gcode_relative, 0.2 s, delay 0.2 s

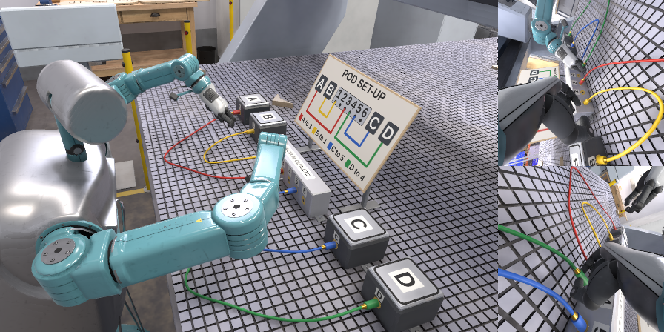R 604 62 31, 35 -3 -94, -9 99 -7, 2, tips 18 34 105, 18 58 107, 7 45 63. L 536 293 128, 45 17 -88, -34 94 0, 14, tips 17 -27 106, 17 -68 108, 7 -43 74. Base. Camera 264 -733 677, 27 79 -56, 95 -31 1

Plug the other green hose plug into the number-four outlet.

T1 G91 G1 X0.5 Y-0.1 Z0.1 A0.0 B0.1 C-0.3 S0.0
T1 M100 (thumb) -1.2 -7.5 4.6
T1 M100 (index) -1.5 7.0 5.0
T1 M100 (middle) 0.0 1.0 -1.4
